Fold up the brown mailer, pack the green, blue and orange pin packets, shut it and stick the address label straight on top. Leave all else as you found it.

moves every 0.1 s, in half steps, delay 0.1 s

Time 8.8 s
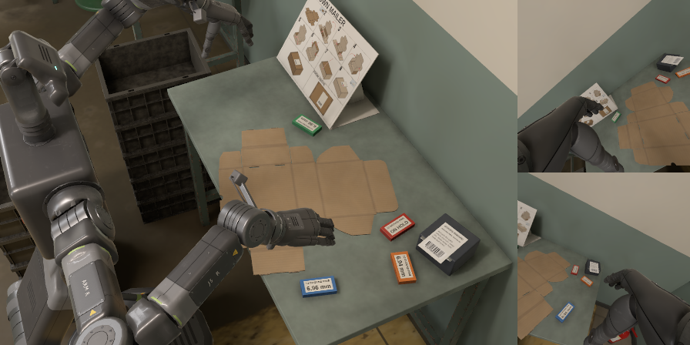C549 R520758425503597526594489531096t515488623i521606624m504606625r487607622l472604602e444723347 L480728547500600500409500458096t515512623i521394624m504394625r487393622l472396602e412722586

R513606548504494511500e556616517
R513612552497498516500e562608533
R511618553493504521500e562602547
R505616560488508521500e562596557
R497610567485508517500e556588564
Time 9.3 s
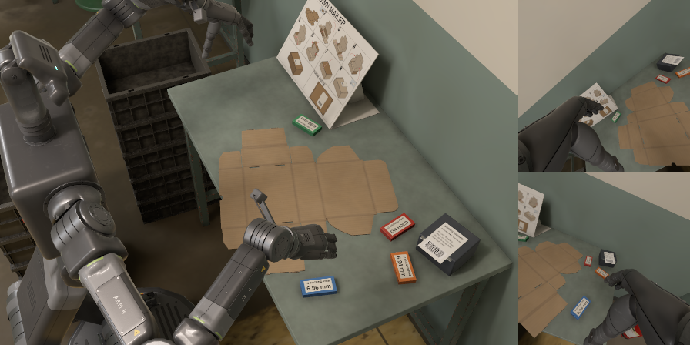C549 R524787437489596526594502533096t515488623i521606624m504606625r487607622l472604602e458752352 L480728547500600500409500457096t515512623i521394624m504394625r487393622l472396602e412722586

R491598575483504514500e556578574
R487586580482504511500e553570580
R484574583481502509500e548560582
R481560579482502505500
R480548577482500501500
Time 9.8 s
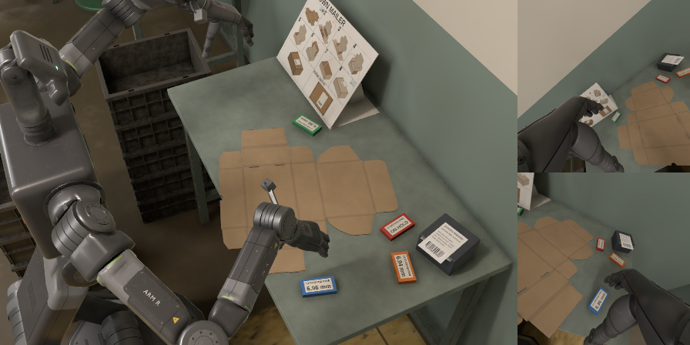C549 R521810456478597512594518528096t515488623i521606624m504606625r487607622l472604602e472771371 L480728547500600500409500457096t515512623i521394624m504394625r487393622l472396602e412722586

R478538571484500497500
R479528563485500495500
R481520555487500494500e521516558
R483514547489498495500
R485508537494498495500
